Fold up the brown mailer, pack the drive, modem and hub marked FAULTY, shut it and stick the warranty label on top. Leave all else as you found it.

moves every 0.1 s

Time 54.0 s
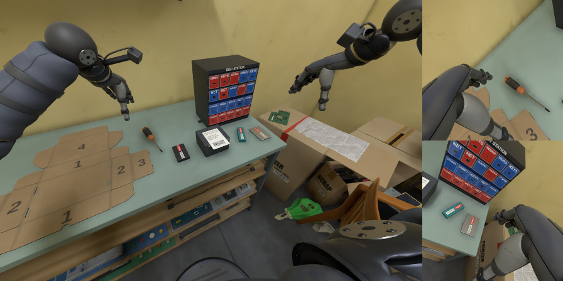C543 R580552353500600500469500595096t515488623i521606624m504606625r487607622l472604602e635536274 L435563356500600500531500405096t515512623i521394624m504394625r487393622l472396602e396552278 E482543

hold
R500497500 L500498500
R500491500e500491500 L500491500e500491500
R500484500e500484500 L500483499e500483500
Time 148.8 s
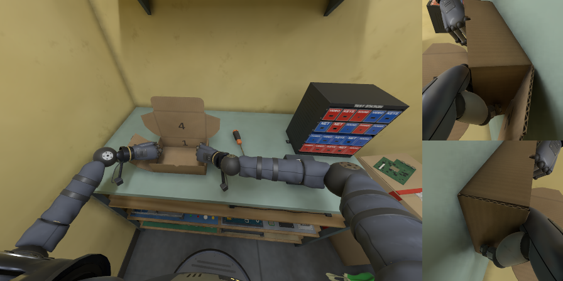C546 R500635360506557582400501507005t521535624i521555624m504556624r487559621l472557610e595587298 L441635361509566575400509503000t515462624i517450625m506455563r490457556l478459551e393613253 E507546

hold
hold
R502517496499498499500t497526489i499492497m500496498r500499500 L500505501t503492498i502509497
R502512497494498498500t500538479i499485493m501492496r501497499 L500503500500500500500t500499500i500501500
R501507498495498497500t501539478i499484492m501491496 Lt500501500i500499500
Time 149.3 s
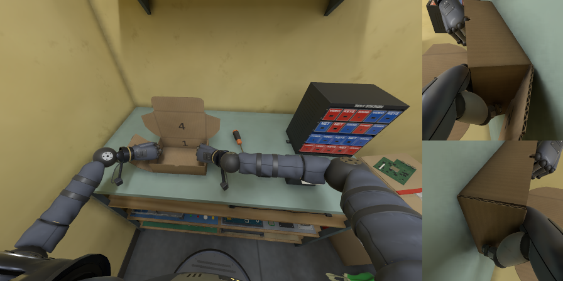C546 R500636359507564576400503507003t517537623i521556624m504556624r488558620l472557610e594582299 L441635360509566575400509503000t515463625i517450625m506455563r490457556l478459551e393613252 E507546

R500502500499498497500t505539478i499482492m501489496r500497499l500498500 Lt500502500i499497500
R500502499500499498500i499481491m500489495 L500501501t500503500i499496500
L500497499t500507499i498487500m500500502r500501502l500501501
L499481491t500512499i497475500m500501506r501503503l501502505
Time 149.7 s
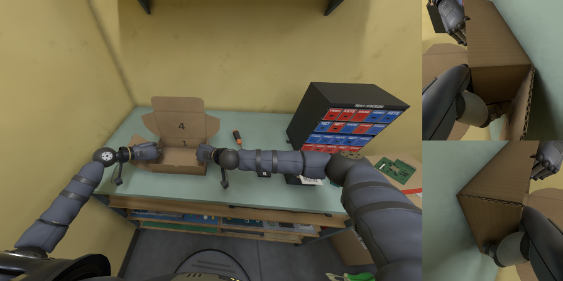C546 R500636358509566575400507506003t518538623i521556624m503556624r488556620l472555610e594580300 L441635360509566575400509503002t515468625i516447626m506455563r490457556l478459551e393612252 E507546

L498465483t500508500i498484499m500500507r500502506l500501504
L495460482497500499500t500502500i499494500r500501504l501502504
R502503500 L493465487494499499500i500502500m500499503l501501504
R513503502 L499472497489499498500m500500502r500500502l501500504
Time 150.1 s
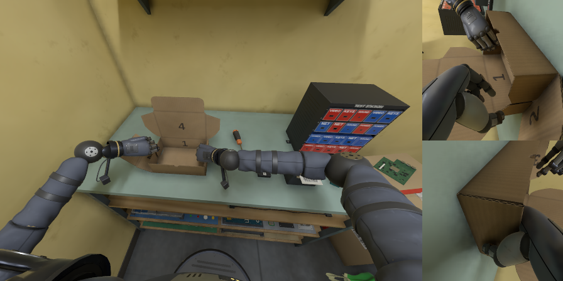C546 R500636358508565575400507505003t518538623i521556624m503556624r488556620l472555610e594580300 L439621354509568573401510503017t515475624i514431626m507455570r490460561l478461556e386605249 E507546

R525503504499501500500 L507479505485500497500m500500502r500500502
R533503505499502500500 L512481509483500497500m500500502r500500502
R535503505500502500500 L513481510483500497500r500500502l500500501
R535503505 L512481509483499497500m500500502r500500502
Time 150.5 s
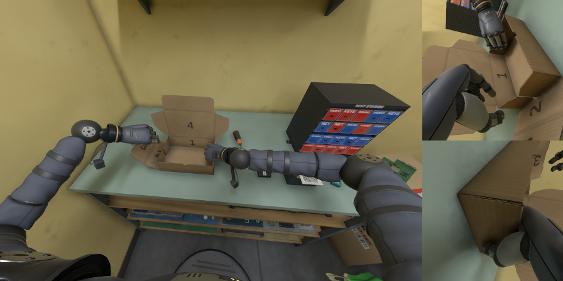C546 R511636360509565575400506507003t518538623i521556624m503556624r488556620l472555610e602578296 L443611355512583554401515499015t515474624i515432625m507456573r490460564l479461559e384598263 E507546

R533503505500502499500 L510482508483499497500r500500502
R532503505 L510482508484499496500m500501501
R531503505499502500500 L510483508485500497500
R522503503 L507490506490500498500
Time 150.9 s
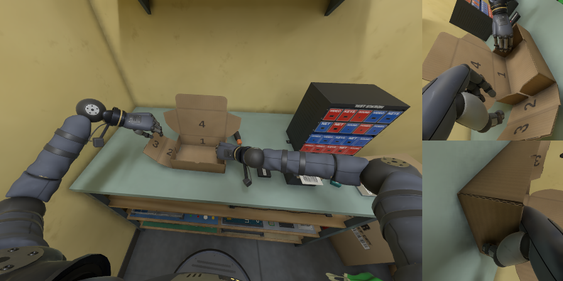C546 R524636361511565575401507509003t518538623i521556624m503556624r488556620l472555610e611576292 L447604357516593533402519494015t515474624i515433625m507456574r490460566l478461560e388594278 E507546

L503496503
hold
hold
L500501500
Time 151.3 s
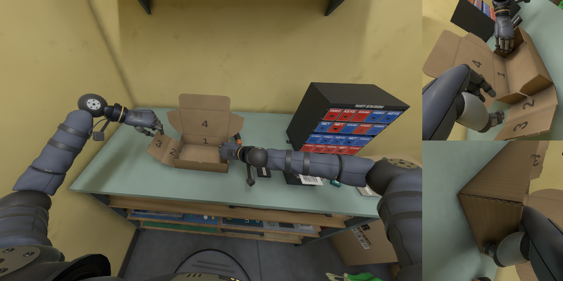C546 R526636362511566575401506509003t518538623i521556624m503556624r488556620l472555610e612575291 L448603358516594530402519493015t515474624i515433625m507457574r490460566l478461560e389594279 E507546

Rt505538478i499480490 Lt500503501i500494501m499500504r500500501
Lt500515502i500482502m499498519r500502512l501501504
Lt500528501i502474501m497478542r499492537l501500525
Lt501532498i503471498m496445544r496459553l497476545
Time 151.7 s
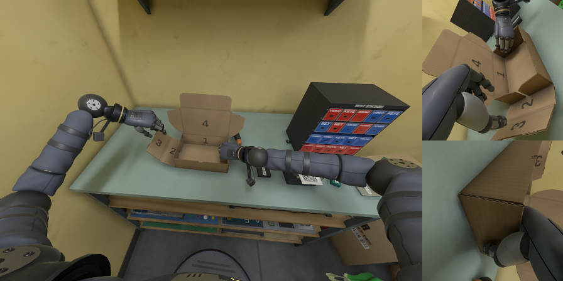C546 R526636361511566574401507509002t517538623i516556624m503556624r488556620l472555610e612575291 L448603358516594530402519493031t515484626i515420627m506456588r490462575l479462563e389594279 E507546

Lt501523496i506480497m498447527r498433539l492442538
Lm501466507r499450515l493439515
Lt500504499m501484500r500477500l497464497
Lr500490498l500488495
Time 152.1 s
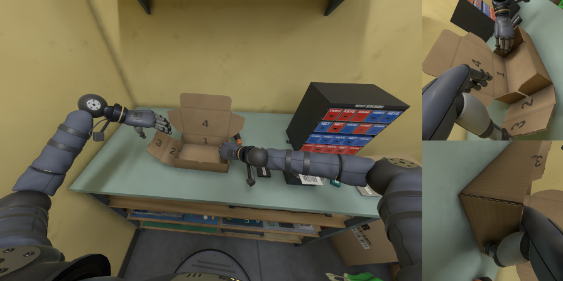C546 R526636361511566574401507509002t517538623i516556624m503556624r488556620l472555610e612575291 L448603358516594530402519493096t516512623i521395624m504400625r488401623l472404606e389594279 E507546

Lm500495500l500494497
Ll500496498
L497501501t500496501i500504501m500504500r500504500l500501500
L482507506500500499500t500488501i500512501m500512500r500512500l500508504
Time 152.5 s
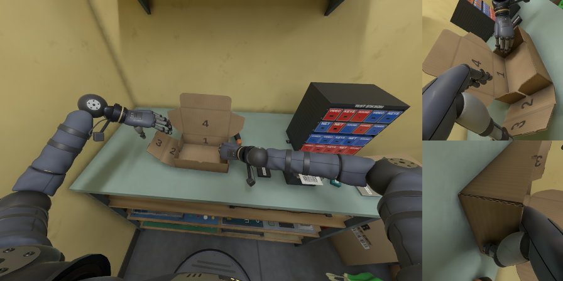C546 R526636362511566574401507509002t517538623i516556624m503556624r488556620l472555610e612575291 L447603358516594530402519493096t515511623i521396625m504395625r487395622l472397603e389594279 E507546

L465513511499500497500t500485501i500514501m500512500r500512500
L456516513499500496500t500487500i500511500m500512500r500511500l500505503
L455518512499500495500t500488500i500510500m500512500r500512500l501510504
L463521511499499494500t500489500i500510500m500512500r500512500l501512503
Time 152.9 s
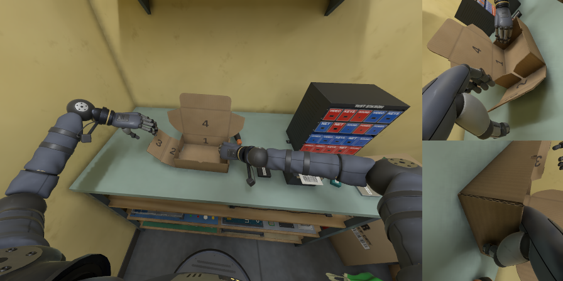C546 R526636362511566574401507509002t517538623i516556624m503556624r488556620l472555610e612575291 L431609363522593529403525493067t515494624i521413626m504412625r487411622l472406608e388594277 E507546

L473527509499499493500t500494500i500504500m500505500r500505500l500510502
L489536505499500491500t500496500i500504500m500505500r500505500
L502542501498500490500t500497500m500501500r500503500l500503500
L512530499499500493500t500486498i500508499m500504499
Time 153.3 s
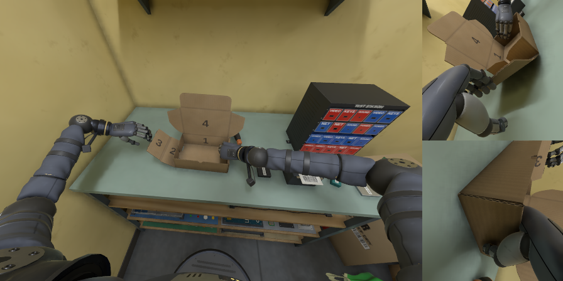C546 R526636362511566574401507509002t517538623i516556624m503556624r488556620l472555610e612575291 L425624365534590527408538491052t515486624i521419626m504419626r487419622l472417610e391600277 E507546

L516512498t500497500i500502500m500502500
L512502498500500500500t500503500i500499500m500501500
Rt507538478i503479490r500500501
L501500500
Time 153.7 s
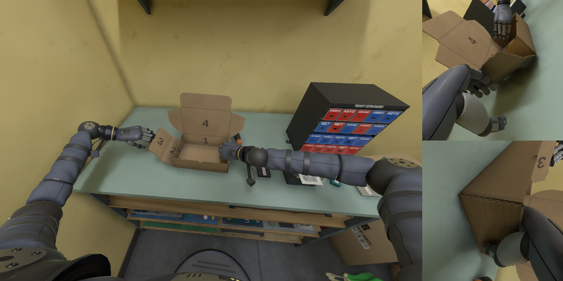C546 R526636362511566574401507509002t517538623i518556624m503556624r488556620l472555610e612575291 L429627364536589527409540491048t515484624i521421626m504421625r487420622l473418610e393602276 E507546

R501502501
Ri499481491r501497499
hold
L504498500
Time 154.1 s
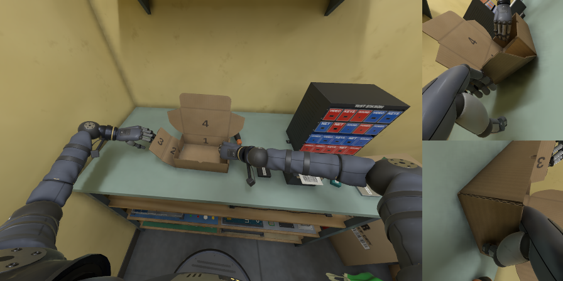C546 R526636362511566575401507509003t518538623i518556624m503556624r488556621l472555610e612575291 L430627364536589527409540491050t515485624i521421626m504421625r487420622l473418610e393602276 E507546

Ri502479490 L508496500
L517487499500501498500
L524479499499501495500
Ri498481491r500498499 L525480500499502493500
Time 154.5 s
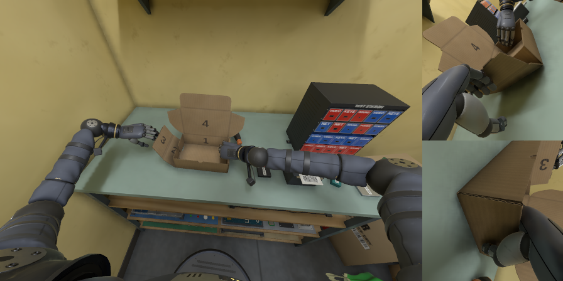C546 R526636362511566575401507509002t519538624i522556624m503555624r488555620l472555610e612575291 L435623364538588527409542492050t515485624i521421626m504421625r487420622l473418610e394603276 E507546

L521488500499503492500
L519493501499503491500
Ri491485492 L520494501499503490500
L528494501500504492500
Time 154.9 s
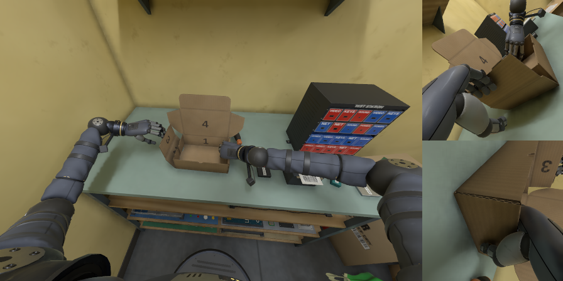C546 R526636362511565575401506510003t521537624i526556624m503555624r488555620l472555610e612575291 L446617364552582523416554495049t515485624i521421626m504421625r487420622l473418610e398606279 E507546

Ri493482491r500499500 L536494501501505496500
R501503501500500500500i498480490m502488494 L540497500502506500500e512504510
L539501499503506504500
L529506500503504504500
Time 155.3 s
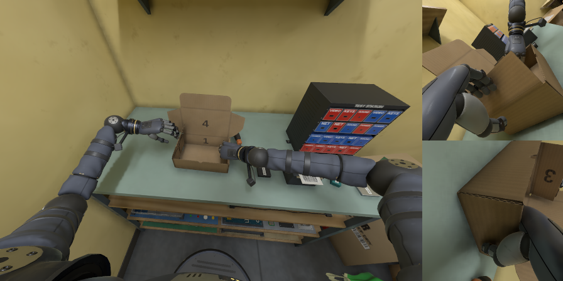C546 R526636362511565575401507509003t519538624i521557624m503556624r488555621l472555610e612575291 L461616364554581521416555504049t515485624i521422625m504421625r487420622l473418610e403608283 E507546

L518512500502502502500
L510516501501501501500i500497500
L508518500501501501500i500496500
L511517500501501502500i501496500
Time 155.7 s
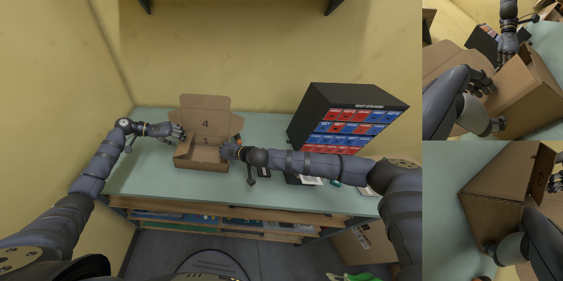C546 R527636362512565575401507509003t519538624i521556624m504556624r488556621l472555610e612575291 L467621364553582522415553507049t515485624i521422625m504421625r487420622l473418610e407610284 E507546

L513515500501501503500
L509509500i501498500
hold
hold
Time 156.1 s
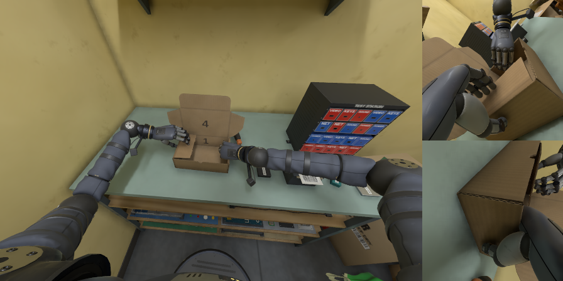C546 R527636362512565575401507509003t519538624i521557624m504556624r488556621l472555610e612575291 L470625363551583522414550508052t515487624i521419625m504421625r487420622l473418610e408611284 E507546

L502507503501501507500i500504500m500504500r500504500l500503500
L503511505503502514500i500511500m500505500r500505500l500508500
L502512506503502517500i499500500m500505500r500505500l500503500
L502513505502500518500t500491500i499502500m500501500r500503500l500503500
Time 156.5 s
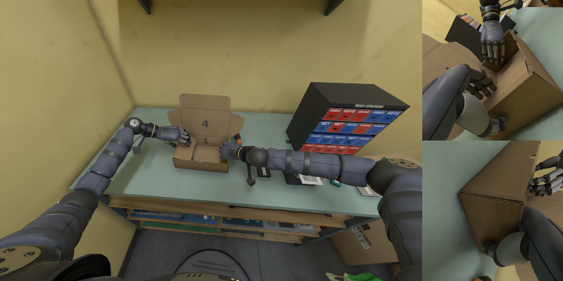C546 R526636362511565575401507509003t519538624i521557624m504556624r488556621l472555610e612575291 L471628365540589523408539511048t515487624i522423625m504425625r487424622l473424610e408608287 E507546

Rt506537478r500497499 L501513505502500518500t500492500r500502500
L501514505502500517500i500502500
L502515506502500516500t500494499i500505499m500504499r500504500l500503500
L502516505502500514500m500505499
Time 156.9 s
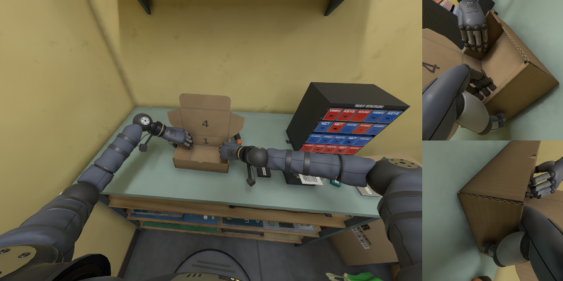C546 R526636362512565575401507509003t519538623i521557624m504556624r488555621l472555610e612575291 L470634367514596526401511512040t515479624i521423625m504425625r488427622l473426610e409605291 E507546

L499513504502500509500i500505500r500503500l500503500
L498510502501500504500t500495499i500504500m500503500r500502500
L498507501t500494499i500504500m500503500l500502500
Lt500493499i500504500m500503500r500502500l500502500
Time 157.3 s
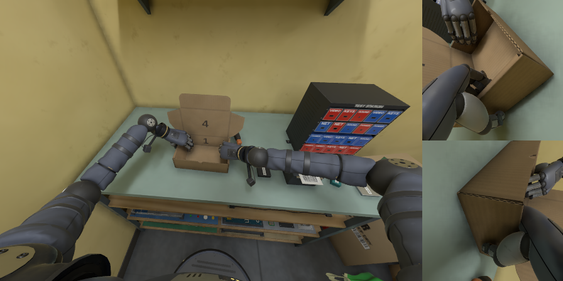C546 R526636362512565575401507509003t519538623i521557624m504556624r488555621l472555610e612575291 L469638368506596528401502512032t515475623i521428625m504430624r488431622l472429610e409605292 E507546

Lt501493500i500505500m500504500r500502500l500503500
Lt501492499i500505500m500504500r500502500
L501501501t501490498i500506499m500505499r500503500l500503500
Lt501488497i500506498r500503500l500503500
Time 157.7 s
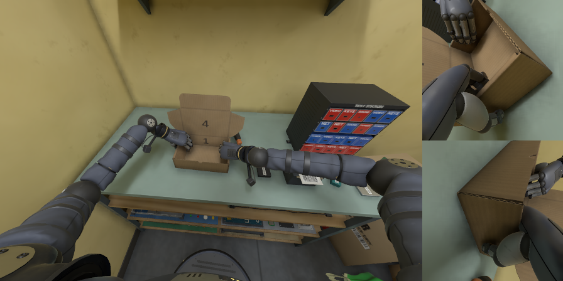C546 R527636362512565575401507509003t519538623i521557624m504556624r488555621l472555610e612575291 L469638368505596528401502512026t515473623i521431625m504433625r488434622l472432610e410605292 E507546

Lt501487497i500507499m501505499r500503500
L501501500t501486497i500507499
L500502501t502485496i500508498m500506498r500503499
L499502501t502483495i500509498m500507498r500503499l500502500
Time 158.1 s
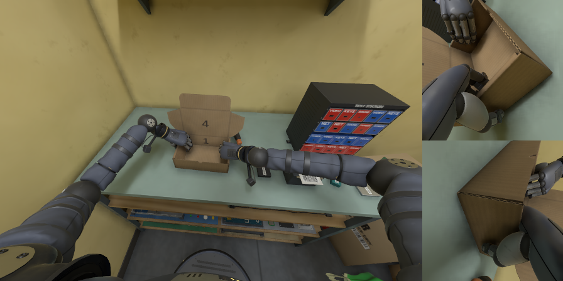C546 R527636362512565575401507509003t519538623i521557624m504556624r488555621l472555610e612575291 L469638368505596528401502512024t515472624i521432625m504434625r487436622l472434610e409605292 E507546

L498502501t502482495i500509498
L498502501t502481495i499509498
L498502501t502481494i499511497m500507498r500503499
L497502501t502480494i499512497m500508498
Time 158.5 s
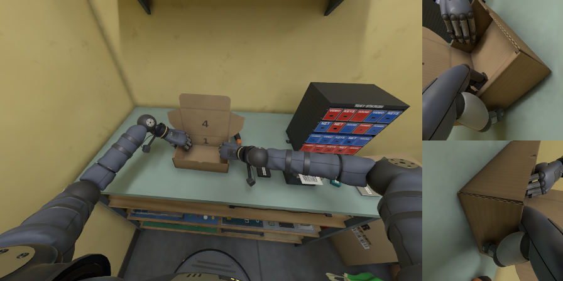C546 R526636362512565575401507509003t519538623i521557624m504556624r488555621l472555610e612575291 L469638368506596528401502513022t515471623i521432625m504434625r487436622l472436610e409605292 E507546

L496502501t502479493i500513496m500509497l500501500
hold
Lt503478492i500515496m501510497r501504499
L496502501
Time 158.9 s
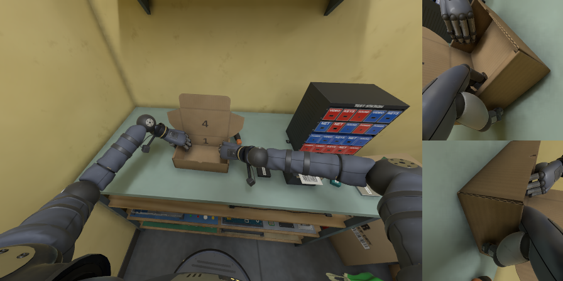C546 R526636362511565575401507509003t519538623i521557624m504556624r488555621l472555610e612575291 L468638368506596528401502513020t515469623i521434625m504435625r487436621l472437610e409605292 E507546

L497502501t503476492i499515496m501511497r501505499l500501500
Lt503476491i499515496
Lt503475490i499515495m500511496r500504499l500502500
Lt503475489i500514495r500504499l501502500
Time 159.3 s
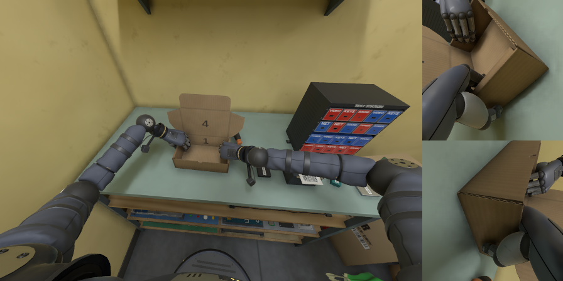C546 R526636362512565575401507509003t519538623i521557624m504556624r488555621l472555610e612575291 L467639368505596528401502513010t515464622i520439624m504439624r488440621l472438610e409605292 E507546

Lt503474489i500514495m500509497r500504499l501502500
Lt504475489m500508498r500504499l500502500
Lt504475489i499512496m500508498r500502499
L503500500501500500500t504473487i499513495m501509496r500502499l500502500
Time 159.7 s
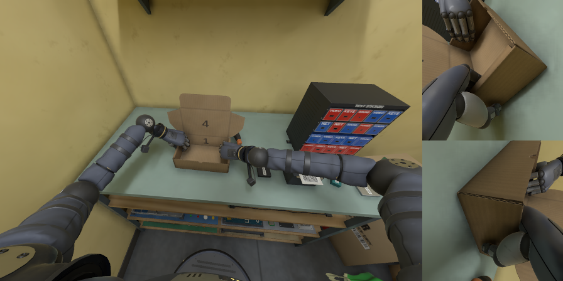C546 R527636362512565575401507509003t519538623i521556624m504556624r488555621l472555610e612575291 L467639368505596528401502512004t515462622i520443623m504443624r488442620l472441610e409605291 E507546

L503500499507500500500t504475489i500512496m501509497l500502500
L503501498515500499500t503479491i500509496m501507497r500501500
L502501497518500498500t503482493i500507498m500506498
L502502496519500498500t502484494i500506498
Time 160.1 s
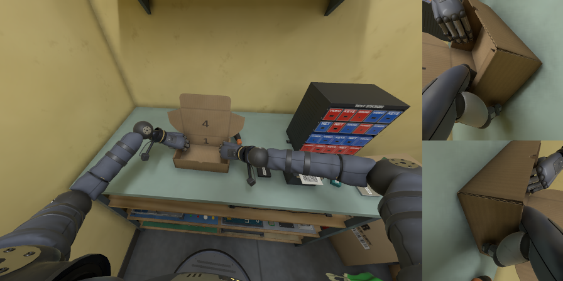C546 R527636362512565575401507509003t519538623i521556624m504556624r488555621l472555610e612575291 L467639368506588547401500512004t515462622i521443624m504443625r488442621l472442610e405607285 E507546

Rt507537478i499479490m501487493 L502502496519500497500t502486495i500505499
L501502496519500497500i500504499m500505498
L501502497518500497500t502487496i500503499m500504498
L501502497517500497500
